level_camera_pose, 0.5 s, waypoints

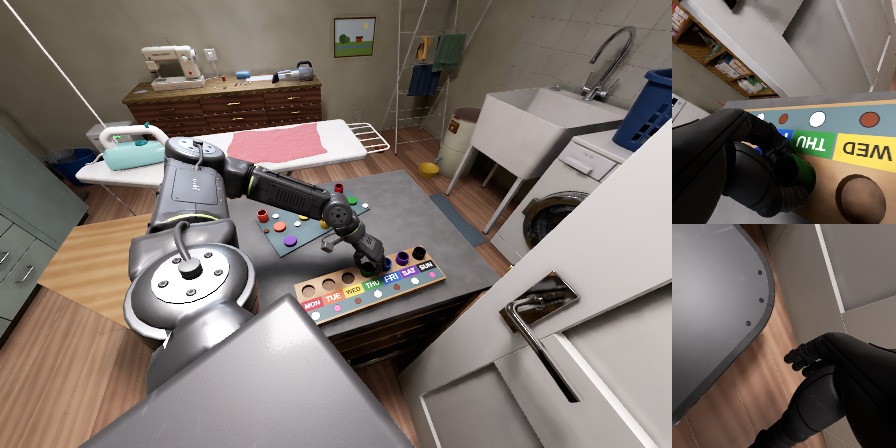R 168 1008 -281, -31 87 -39, 67 49 57, 81, tips 13 -10 103, 18 89 104, 3 90 105, -11 90 102, -24 88 86. L 87 533 332, 0 100 -1, -93 1 37, 27, tips 13 -19 104, 20 -58 105, 5 -59 105, -9 -36 47, -18 -35 42. Base. Head 48 47. Camera 1363, 0 73 68, 100 0 0
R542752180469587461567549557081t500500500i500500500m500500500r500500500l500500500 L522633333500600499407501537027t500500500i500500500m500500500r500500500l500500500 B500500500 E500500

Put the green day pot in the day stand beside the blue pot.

L522634333500600500407500537025t500501500i500499500m500499500
